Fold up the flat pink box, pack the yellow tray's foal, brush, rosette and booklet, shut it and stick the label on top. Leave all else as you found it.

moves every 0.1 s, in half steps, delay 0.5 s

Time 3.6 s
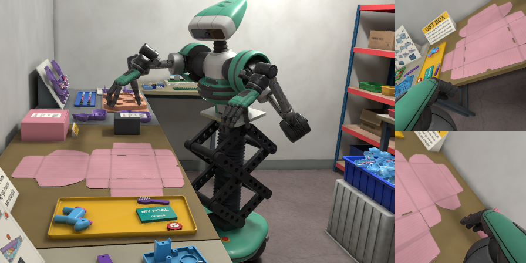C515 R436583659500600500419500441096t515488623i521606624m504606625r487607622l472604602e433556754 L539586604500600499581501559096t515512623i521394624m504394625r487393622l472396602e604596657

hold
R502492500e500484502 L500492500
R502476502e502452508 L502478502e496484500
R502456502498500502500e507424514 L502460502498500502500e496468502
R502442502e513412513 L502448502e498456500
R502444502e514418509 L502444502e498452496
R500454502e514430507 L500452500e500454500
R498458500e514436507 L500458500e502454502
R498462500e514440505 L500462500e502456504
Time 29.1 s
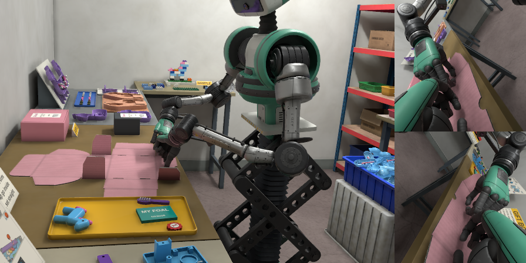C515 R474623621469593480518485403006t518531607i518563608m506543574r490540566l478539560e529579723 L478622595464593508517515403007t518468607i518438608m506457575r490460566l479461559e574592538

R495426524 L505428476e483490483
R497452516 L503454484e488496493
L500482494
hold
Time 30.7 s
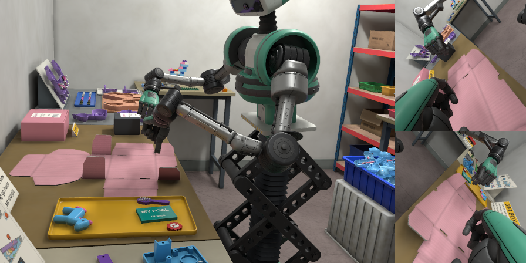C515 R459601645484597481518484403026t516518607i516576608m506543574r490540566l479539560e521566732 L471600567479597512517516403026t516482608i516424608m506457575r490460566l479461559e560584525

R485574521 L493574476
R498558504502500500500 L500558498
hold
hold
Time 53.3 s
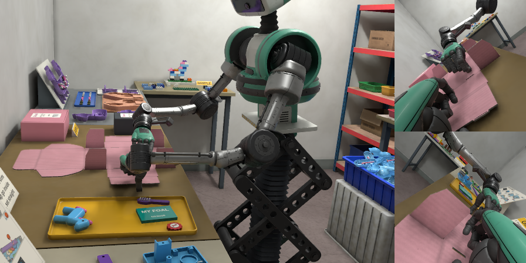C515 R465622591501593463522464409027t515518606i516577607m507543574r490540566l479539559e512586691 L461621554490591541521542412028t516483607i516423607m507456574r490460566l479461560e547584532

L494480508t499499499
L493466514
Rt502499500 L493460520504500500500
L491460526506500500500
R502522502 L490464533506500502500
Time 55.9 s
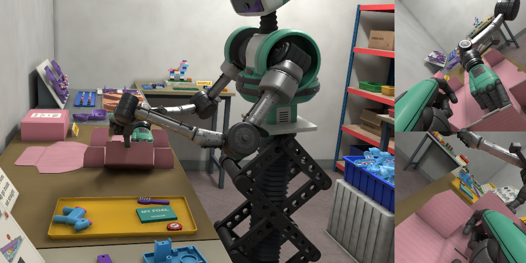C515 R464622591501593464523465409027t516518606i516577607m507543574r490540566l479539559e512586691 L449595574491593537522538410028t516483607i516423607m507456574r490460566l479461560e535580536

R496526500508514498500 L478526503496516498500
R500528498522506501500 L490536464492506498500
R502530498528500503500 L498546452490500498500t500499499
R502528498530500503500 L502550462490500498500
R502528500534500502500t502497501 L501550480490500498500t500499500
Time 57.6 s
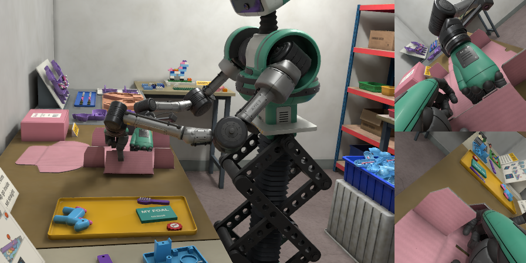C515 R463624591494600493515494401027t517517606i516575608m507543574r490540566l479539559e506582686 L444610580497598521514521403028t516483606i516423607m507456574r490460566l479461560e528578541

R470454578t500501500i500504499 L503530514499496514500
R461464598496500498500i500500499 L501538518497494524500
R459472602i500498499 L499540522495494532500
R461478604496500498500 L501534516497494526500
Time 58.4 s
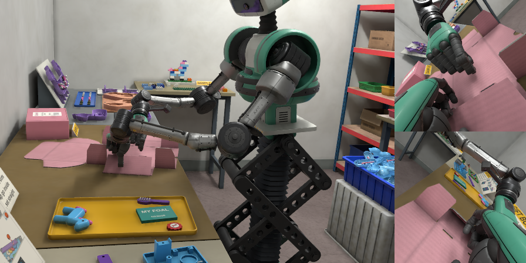C515 R457614608497596471514471405029t517517607i516578608m507543574r490540566l479539559e511583701 L443618585483597518514521403027t516482606i516423607m507456574r490460566l479461560e532582543

hold
Lt500501500
R504498504502502500500t500503500i500497500 L500496502t500498500i500503500
R521484525508510508500t500506500i500495500 L500468508t501495500i501505500
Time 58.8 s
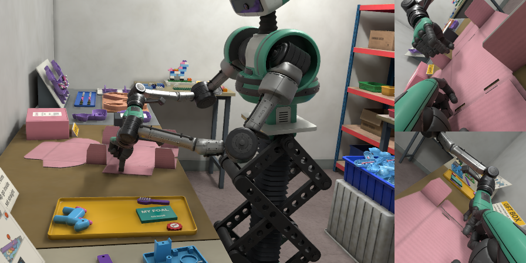C515 R451611624498595468514469406028t517517607i516577608m507543574r490540566l479539559e512578711 L442622587473595516514520403028t516483606i516423607m507456574r490460566l479461560e537586544

R540468550517518515500i501495500 L499432512
R553462566521520519500i501495500 L499406516i501505500
R559464567521520519500i500495500 L497404524498500502500i500505500
R565474567521516521500i500497500 L486436553496502508500t500499500
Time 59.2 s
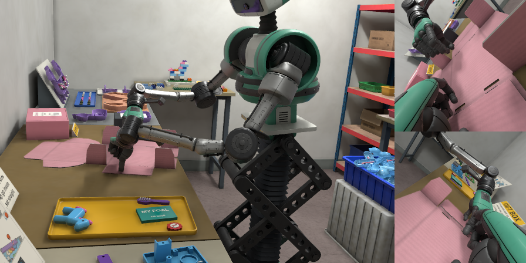C515 R451611624498595468514469406028t517517607i516577608m507543574r490540566l479539559e512578711 L442622587473595516514520403028t516482606i516424607m507456574r490460566l479461560e537586544

R571484565521510523500t500498499i500498499 L474472583493504516500t500501500
R573492561519504523500t500503498i501495498m500500498r500500499l500500499 L468492596491504518500t500496499i501506499m500500498r500500498l500499498
R571496557517500521500t501503500i500499500m500501500r499500500l500500501 L468496594491504518500t500499500i500500501m499500500r499500500l500499500e465486532
R552500536513498513500t500503500i500498500m500500499l501500500 L468496594491504518500t500498500i500501500e459472516
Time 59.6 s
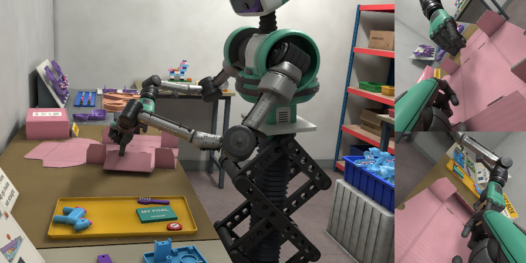C515 R459605636484597481505482402018t517523607i517570608m507543574r490540566l479539559e520574724 L442607590473595516514521403020t517478606i517430607m507456574r490460566l479461560e535584542

R525500513506498506500t500500501i499503501m500500501 L467498598491504520500t500498500i499497500m500500501r500500501l500500501e452460510
R504502502t500501500l500500501 L465502600491504520500e453466528
Ri500502500l500500501 L463502600491506520500
L465502602489506521500
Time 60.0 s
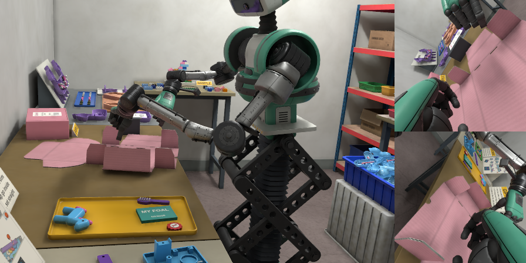C515 R473601650467594496499496400015t517524606i518565607m507543573r490540565l478539559e533557742 L436601606464592512510516402015t517476606i518435607m506456573r490460565l479461559e529582548

L465498602489504523500
L467498604491504522500e465462572
L467500602491504520500e459444564
L475500571493502514500e468454546
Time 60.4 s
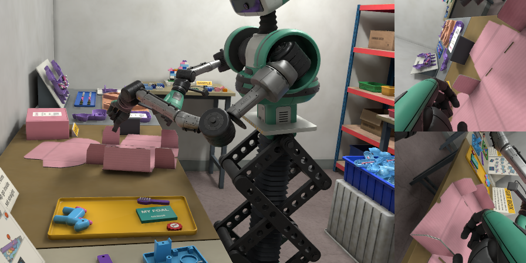C515 R478601653462593500500500400014t517526606i517567608m507543574r490540566l479539559e536542748 L429600624453588507506511401014t517474606i517433607m506456574r490460566l479461560e520576553

L487502529496502508500e487480521
L496500502
hold
L502500500
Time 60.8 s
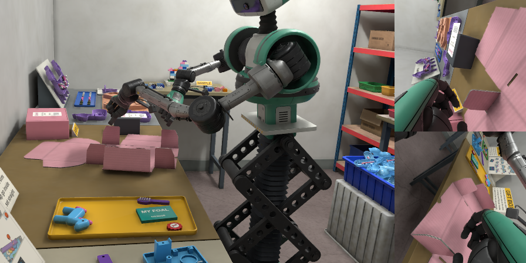C515 R478601653463593500500500400014t517527606i517568607m507543574r490540566l478539560e536543748 L421600648440580502500503400014t517473606i517432607m506456574r490460566l479461560e512570568

hold
hold
L502500502
hold
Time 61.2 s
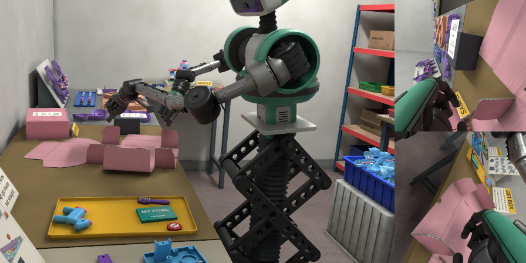C515 R478602653463593500500500400014t517527606i517568607m507543574r490540566l478539560e536543748 L418600654436576500499500400014t517473606i517432607m506456574r490460566l479461560e508563574

L502498502
hold
hold
R500518502 L500524498e500500498
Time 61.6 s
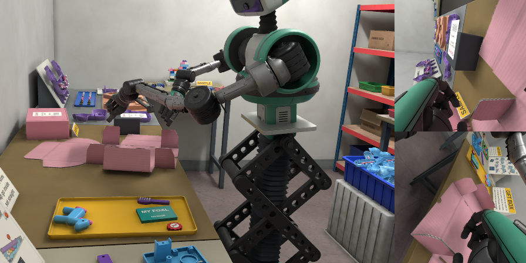C515 R478602653463593500500500400014t517527606i517568607m507543574r490540566l478539560e536543748 L418600654435576500499500400014t517473606i517432607m506456574r490460566l479461560e508564574

R500538504 L500546496e500500496
R500546502 L500554496e498498496
R500542502 L502542500e496496498
R502524500 L500524498e498496500
R502508500 L500508498
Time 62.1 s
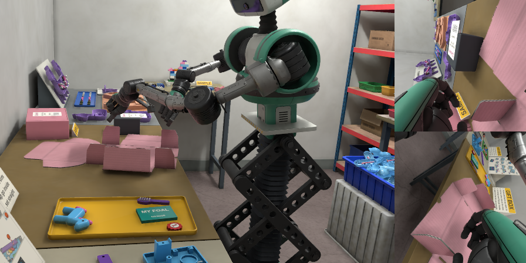C515 R478602653463593500500500400014t517527606i517568607m507543574r490540566l478539560e536543748 L418600655436576500499500400014t517473606i517432607m506456574r490460566l479461560e508564574

hold
hold
Rt500502500i500498500 Lt501498500i500502500
Rt500505500i500496500 Lt501496500i501505500
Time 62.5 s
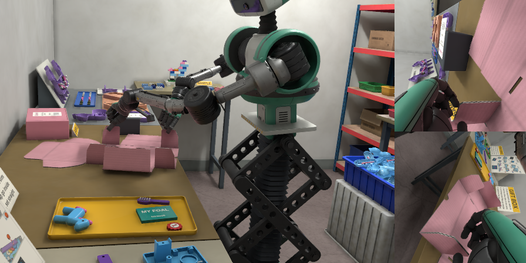C515 R477610653463593500500500400014t517527606i517568607m507543574r490540566l478539560e538549747 L418609654435576500499500400014t517473606i517432607m506456574r490460566l479461560e508563573

Ri500496500
Ri500496500 Lt500497500i500505500
Ri501496500 Li500505500
Rt500501500i500496500 Lt500498500i500505500
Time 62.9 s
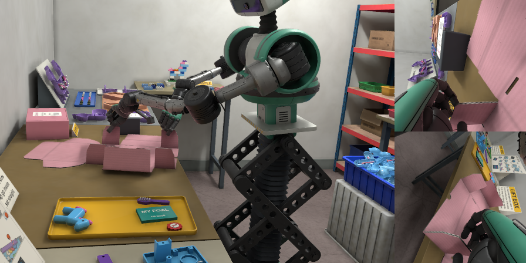C515 R478611653463593500500500400014t517527606i517568607m507543574r490540566l478539560e538549746 L418610654435576500499500400014t517473606i517432607m506456574r490460566l479461560e508563574

Rt500502500i500495500 Lt500498500i501505500
Rt500503500i500496500 Lt500497500i501505500
Rt501503500i501495500 Lt500497500i501505500
Rt501503500i501495500 Lt500497500i500505500
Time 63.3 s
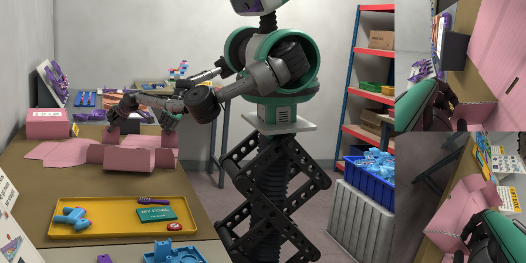C515 R478611653463593500500500400007t517531606i518563607m507543574r490540566l478539560e538549746 L418610654435576500499500400008t518469606i518437607m506456574r490460566l479461560e508563574

Rt500503500i500495500 Lt500497500i500504500
Rt500503500i500496500 Lt500499500
Rt500503500 Lt501498498i501503498m500500499r500500499l500500499
Rt500501498i500497498l500500499 Lt501492495i502508494m500500497r500500497l500500498
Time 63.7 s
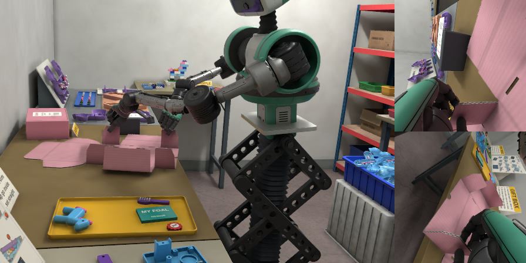C515 R478611653463593500500500400001t517534606i518558608m507543574r490540566l478539560e538549746 L418610654435576500499500400001t517466606i519444608m506456574r490460566l479461560e508563574

Rt501507495i502492494m500500497r500501498l500500498 Lt502486491i503513490l501500497
Rt502513491i503487490r501500497l501500497 Lt501487492i502511492m500500497r500500497
R500500498t502515491i503486490m500500497l501501497 L500500498t501488495i502510494m500500497r500500497l501499498
R495500488500498500500t502515491i503485490m500500497r500500497 L497500480500496500500t501490496i502508495m500500497r500500497l500500498e497496480
R491500476500494500500m500500497r500500497l501501498 L494500460500492500500t501493497i501506496m500500497r500500497l500500498e494492462
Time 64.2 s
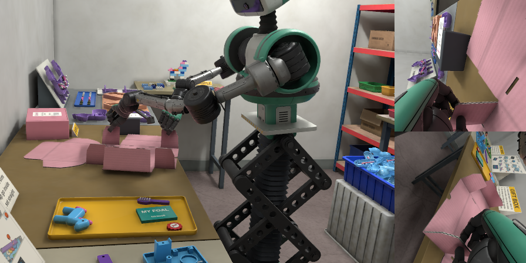C515 R478611653463593500500500400000t518537607i519553608m507543574r490540566l478539560e538549746 L418610654435576500499500400000t518464606i519448608m506456574r490460566l479461559e508563574

R489498469500492500500m500500497r500500497l500500498 L492502450500492498500t501492496i502508495m500500497r500500497l500500498e496494458
R490498466500492500500t502516491m500500497r500500497l500500498 L492502450500492498500t501490494i502510494m500500497l500499498
R490500466500492500500 L492502450500492500500t501491495i502509495m500500497r500499497l500499498
R491500468500492500500m500500497r500501497l500501498 L492502450500492500500t501490494i502510494l500499498
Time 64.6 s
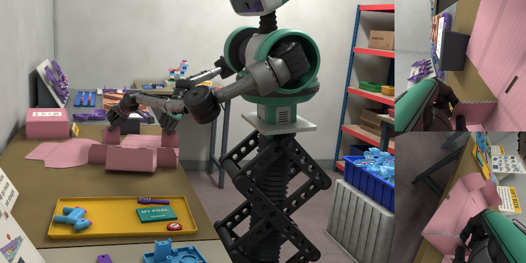C515 R478611653463593500500500400000t518538605i520552607m507543572r490540564l479539557e538550746 L418610654435576500499500400000t518463605i520449607m506456570r490460563l479460557e508563573

R491500468500492500500 L494502452500492500500t501488493i502511492m500499498
R490500466500492500500 L494502452500492500500t502486492i503513491r499499499l500499499
R490500466500492500500m500501498r499501499l500501498 L492502450500492500500t502485491i503514490
R491500468500492500500 L492502450500492500500t502484490i503515489r500498499
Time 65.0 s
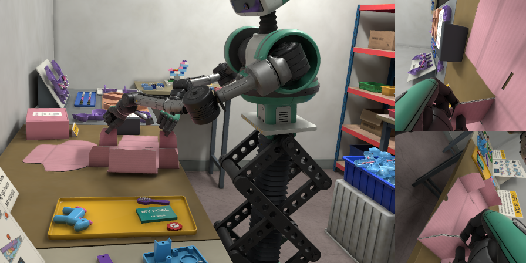C515 R476611647463593498505500400000t517538606i519551608m507543567r490540560l479540554e536559742 L417610645436577497505500400000t518463606i519449607m507456566r490460559l479460553e507562566

R491500468500492500500 L492502450500492500500
R491500470500492500500t503515491i504485488m500501499r500502499 L492502454500492500500
R493500480 L495502470
hold
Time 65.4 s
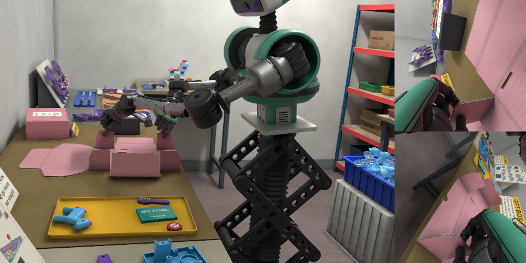C515 R474611640463593496511500401000t517538606i519552608m507543565r490541557l478541552e532567736 L415610635436576493511500401000t518463606i520449608m507455563r490459557l478459551e509563559

hold
hold
Rt502508496i502492495
Rt499500500i500499500
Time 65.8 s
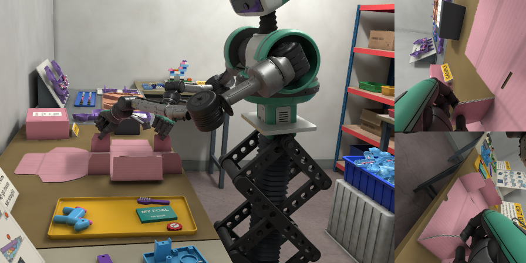C515 R472611634463593494517501401000t517538606i519552608m507545563r490542556l478542551e528572730 L413610624436576490516501401000t518463606i519449608m507455563r490457556l478458551e511564552

Rt500499500i500501500
Rt500498500i500502500
Rt501497500i500503500
Rt500497500i499503500
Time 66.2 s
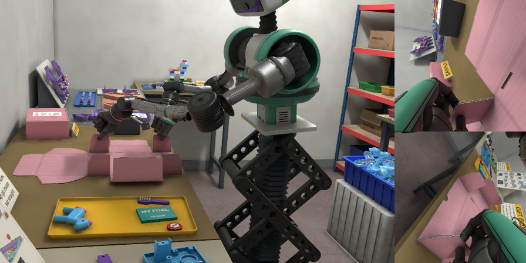C515 R472611633463593494518500402000t517538606i519552608m507545562r490543556l478542550e527573729 L413610623436576490517501401000t518463606i519449608m507455563r490457556l478458551e511564552

Rt500492501i499510500m500499504r500498503l500499503
R500498500t499488501i498515500m500498507r500499503
Rt499485502i498517499m499499508r500498506l501498506
Rt498488501i499513499m499500506r500499504l500499503
Rt499494499i499507499m500500505r500500502l501498503
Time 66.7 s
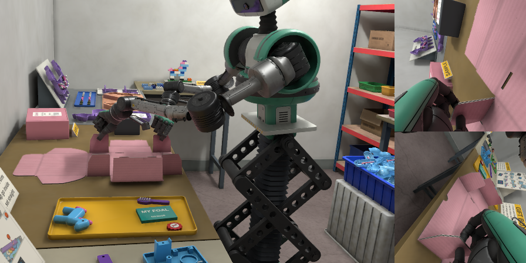C515 R472611633463593494518500402000t517535606i519554608m507545562r490543556l478542550e527573729 L413610623436576489517501401000t518463606i519449608m507455563r490457556l478458551e511564552

Rm500500503r500500502l501499503
hold
Rr500500502
Rr500500502l500500501
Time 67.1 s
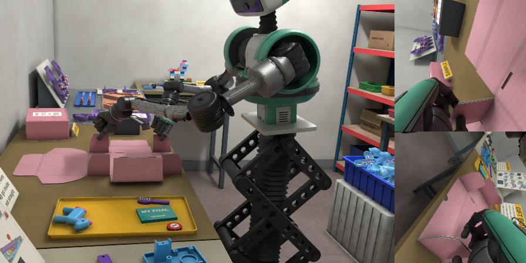C515 R472611633463593494518500402022t516521608i517571608m506544570r490541561l478540555e527573729 L413610623436576489517501401000t518463606i519449608m507455563r490457556l478458551e511564552

hold
hold
Rr500499501
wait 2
R496478506498500498500
R491442516498498496500
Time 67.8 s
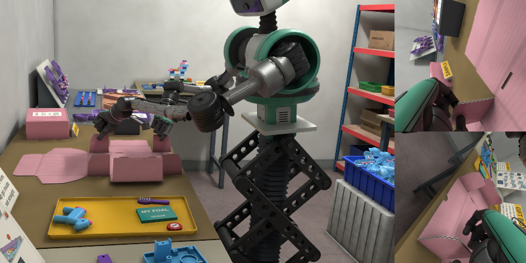C515 R472611633463593494518500402028t516517606i516576607m506544574r490540566l479539559e527573729 L413610623436576489517501401000t518463606i519449608m507455563r490457556l478458551e511564552

R474434539496498492500
R455460566491496486500
R442488587487494481500e507470526
R436498595487494481500e505482514
R432504593487496479500 L500500502
R426512586489496476500 L500498500
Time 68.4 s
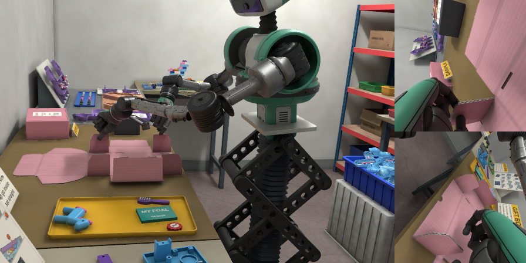C515 R470603635465593492519499402028t516517606i516576607m506544574r490540566l479539559e526571730 L413610623436576489517501401000t518463606i519449608m507455563r490457556l478458551e511564552

R419526572491494472500 L500492500t502486492i503513491
R415542558493494470500 L498486500t501490495i502509494m500500499r499499499l500500499
R422552540495494472500 L498480500t501493497i502507496
R441556523499496480500 L500474500t501493496
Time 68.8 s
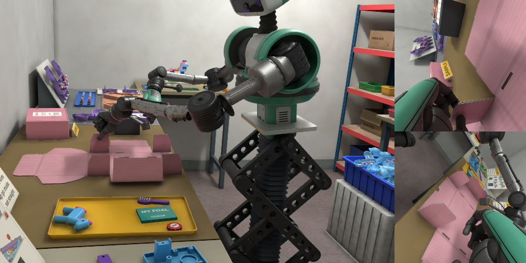C515 R459601653478596483521488403028t516517606i516576607m506544574r490540566l479539559e526564735 L413610623436576489517500401000t518463606i519449608m507455563r490457556l478458551e511564552

R462556508501498488500 L502466500
R478556497 L502460500i496506495m500500501
R490546494 L500466500r500500501
L500484500t502492496i497507495
